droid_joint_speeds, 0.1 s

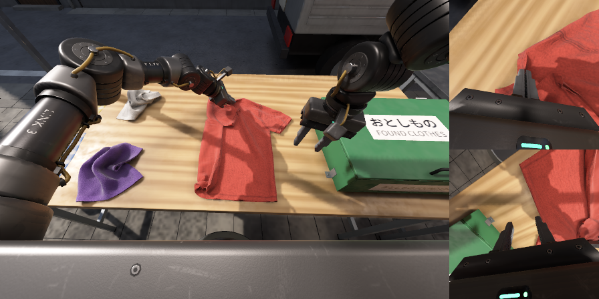R joints 143 30 -137 138 -43 19 26, 381 -220 963, 1 9 -100, 30 95 9, 45. L joints 92 6 -121 62 -19 11 -97, 723 -35 820, 36 -58 -73, -93 -31 -21, 2. Torso joints 634. Base. Head 0 56. Camera 122 0 1318, 56 0 -83, 0 -100 0

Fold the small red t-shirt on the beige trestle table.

[0.00, 0.00, 0.00, 0.00, 0.00, 0.00, 0.00, 0.59, -0.04, -0.03, -0.01, -0.14, 0.09, 0.01, -0.08, 1.00, 0.000, 0.000, 0.000, 0.00, 0.00, 0.00]
